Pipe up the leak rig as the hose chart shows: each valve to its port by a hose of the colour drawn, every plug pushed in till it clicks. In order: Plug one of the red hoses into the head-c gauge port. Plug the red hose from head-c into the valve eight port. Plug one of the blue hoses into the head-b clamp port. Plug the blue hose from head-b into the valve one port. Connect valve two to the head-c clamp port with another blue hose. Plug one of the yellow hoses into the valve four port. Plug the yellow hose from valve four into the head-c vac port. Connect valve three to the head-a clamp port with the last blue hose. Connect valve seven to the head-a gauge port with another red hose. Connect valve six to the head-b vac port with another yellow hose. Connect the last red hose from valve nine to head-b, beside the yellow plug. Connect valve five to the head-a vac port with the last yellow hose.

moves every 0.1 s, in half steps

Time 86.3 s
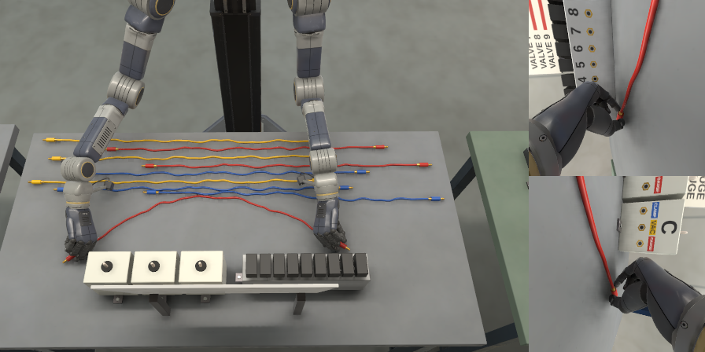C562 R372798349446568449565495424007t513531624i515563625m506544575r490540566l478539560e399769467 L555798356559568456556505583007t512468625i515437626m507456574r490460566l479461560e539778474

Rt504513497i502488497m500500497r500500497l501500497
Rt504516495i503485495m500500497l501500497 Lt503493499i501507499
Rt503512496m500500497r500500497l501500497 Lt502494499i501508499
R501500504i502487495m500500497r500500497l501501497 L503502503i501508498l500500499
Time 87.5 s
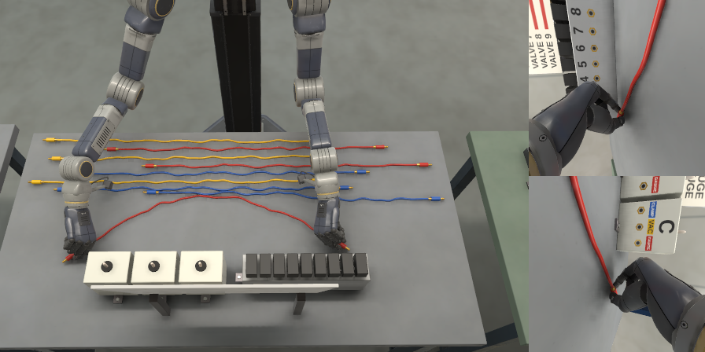C562 R372797349447568450565496424001t514536623i516559625m507544564r490541557l479541552e399769467 L555797356559568456556505583001t514465625i516442626m507456567r490460559l479460554e539778474

R502498501
hold
L504500501m500500498r499499499l500499499
hold
L501498503
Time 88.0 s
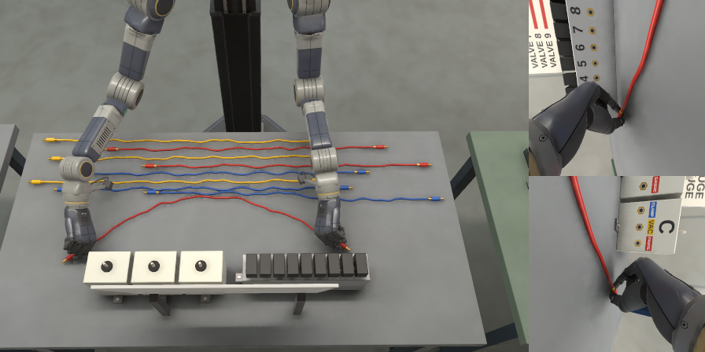C562 R372797349447568450565496424001t514536623i516559625m507544564r490543557l478541552e399769467 L556797356559568456556505583001t514465625i516442626m507456565r490459558l479460553e539778474

hold
R501496503 L499498502
R501494503499500504500 L495496503499504497500
R501490504496500505500 L489492503496510494500
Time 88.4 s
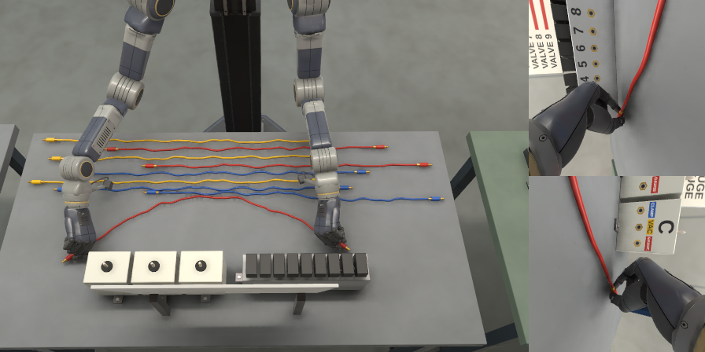C562 R372796349446568450565496424001t514536623i516559625m507544564r490543557l478541552e399769467 L555797356559568455557505582001t514465625i516442626m507456564r490459558l478460553e539778474

R498486506494502506500 L479488506496518494500
R493484508494504506500 L470484507496526494500
R489482509496506505500 L463484509496532494500
R489484509497508503500 L461484508495536496500
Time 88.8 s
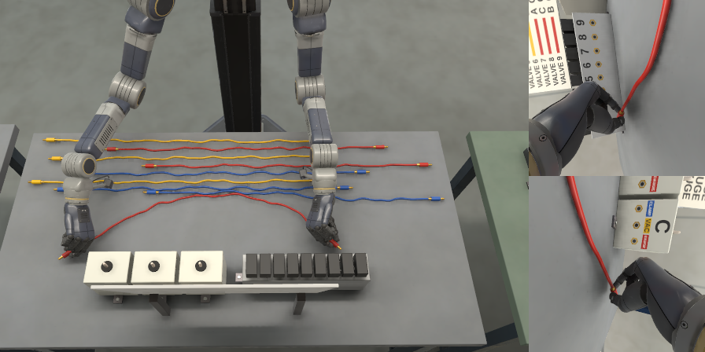C562 R371794350443564449564496423001t514536623i516559625m507544564r490543557l478541552e400770469 L550794356554564445569504573001t514465625i516442626m507456564r490459558l478460553e540779477

R487486506497508503500 L461486508497538497500
R487488506497508503500 L461488508496538499500t501490497i502509497r500499499l500499499
R487488506498508506500 L460490508496538499500t501489496i502511496
R489488509498508506500 L460490508496538499500t501487496i502512496m500499499r500499499
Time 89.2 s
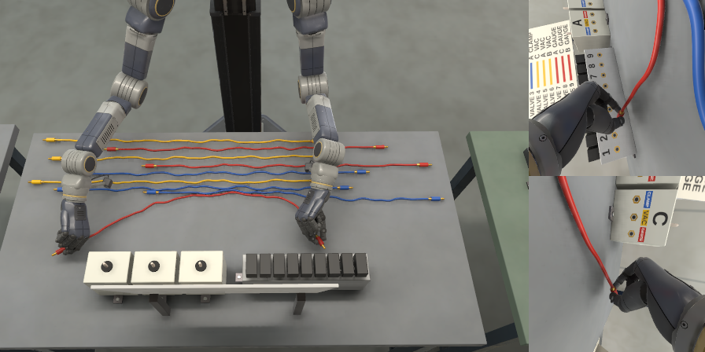C562 R367791351437561451559496419001t514536623i516559625m507544564r490543557l478541552e401771470 L539791357535561429588505547001t514464625i516442626m507456564r490458557l478459552e543779478

R487488508497508503500 L460490508496538499500i502512496r500499499
R487490508497506501500 L462490506496538499500l500500499
R489492507499506504500 L462490506496538499500t502489497i501510497m500500499r500499499
R491492508499506504500 L462492506496538499500t502488496i501512496
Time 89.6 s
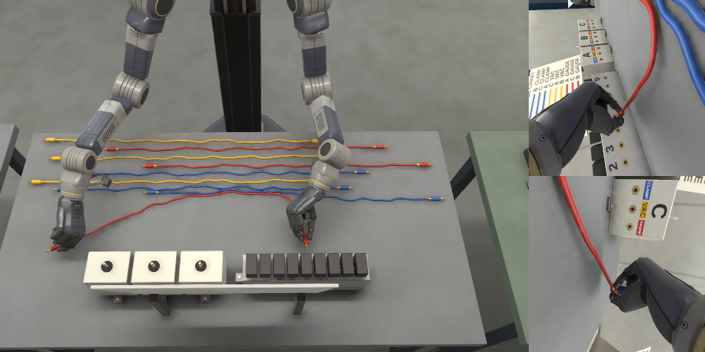C562 R364789353433559454555496416001t514536623i516559625m507544564r490543557l478541552e402772470 L529789358514558420598504520001t513464624i517442626m507455563r490457556l478459551e545778476

R494492506497504501500 L465492505498538499500t503491497i501509497
R496492507497502501500 L465492505497538501500
R503492509499498502500 L466494506497538501500
R513492511499492502500 L467494504498538499500t502491498i501507498m500500501l501500501
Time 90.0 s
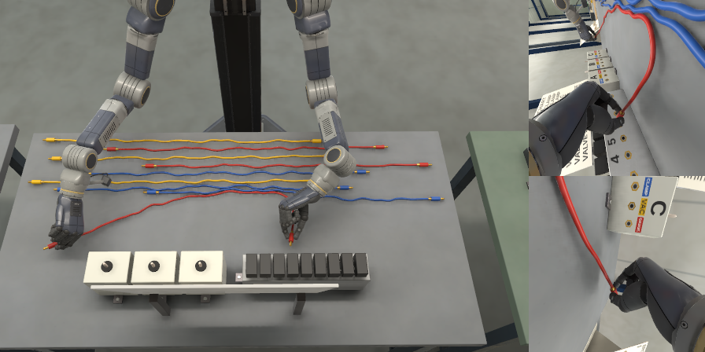C562 R364788354432557454553496416001t514536623i516559625m507544564r490543557l478541552e403772472 L522788358494556418600504495001t513465624i516442626m507455563r490457556l478459551e548775470

R522494511499482502500 L467494504498538499500r500500501
R528496511499472502500 L470496503500536500500
R528496511499466502500t500504499i501495499m500500501 L474496502499530502500r500501501
R528498509500462500500 L480496502499524502500
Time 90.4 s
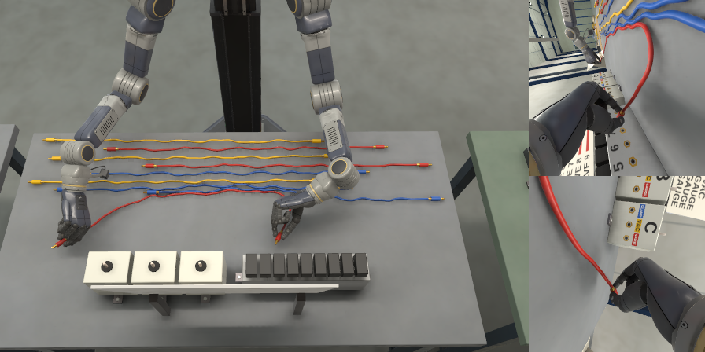C562 R369787355441556442569497427001t514535623i516559625m507544564r490543557l478541552e400773476 L513787359469555422594504466001t513464625i517442626m507455563r490457557l478459552e551770462

R527498509500460500500t500506498i501494498m500501500 L485498501500518500500
R525498508500462500500t501508498i501492498m500501499l500500499 L487498500500514500500
R525498506501462498500r500500499 L489498501500510500500
R523496506499462497500i501493498m500500499 L491498501500508500500
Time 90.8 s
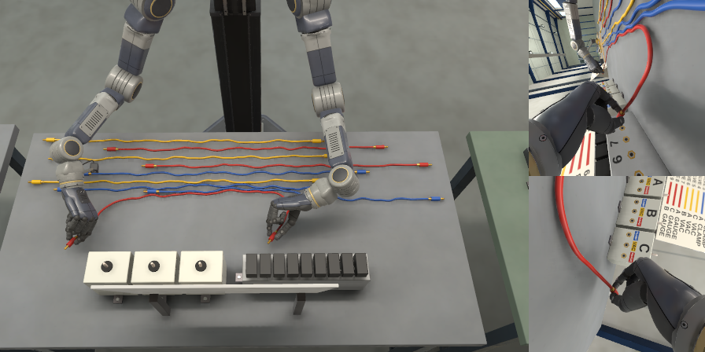C562 R376787356460556428586497450001t513536623i516558625m507545563r490543557l478541551e395771476 L510786359461555426590504456001t513464625i517442626m507455563r490458557l478459552e551767457

R523498506498460499500t502509497i501491496 L491500501500506500500
R524498504500462500500t502511497i501490496 L492500499500506500500
R527498503500462500500t503513496i502489496 L494500500
R527498503500462500500i502490496 L496500501500502500500
